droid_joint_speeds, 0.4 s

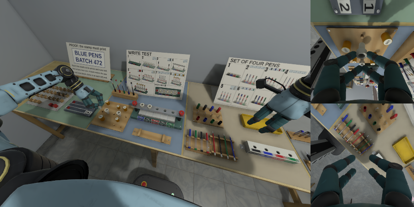R joints 141 68 -124 119 112 -94 87, 391 -277 258, 0 0 -100, 76 -65 0, 30, tips 19 -23 131, 19 23 131, -19 24 131, -19 -23 131. L joints 85 84 -98 80 -58 80 -10, 422 445 89, 0 -50 -87, 100 0 0, 19, tips 19 16 131, 19 -19 131, -19 -6 128, -19 6 128. Torso joints 653. Base. Head 15 50. Camera 127 21 567, 62 17 -77, 26 -97 0

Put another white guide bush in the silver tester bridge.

[0.00, 0.00, 0.00, 0.00, 0.00, 0.00, 0.00, 0.73, 0.000, 0.000, 0.000, 0.000, 0.000, 0.000, 0.000, 0.000, 0.000, 0.000, 0.000, 0.000, 0.14, 0.07, 0.21, 0.59, -0.11, -0.05, 0.60, 0.96, 0.000, 0.000, 0.000, 0.000, 0.000, 0.000, 0.000, 0.000, 0.000, 0.000, 0.000, 0.000, 0.000, 0.000, 0.000, 0.000, 0.00, 0.00]
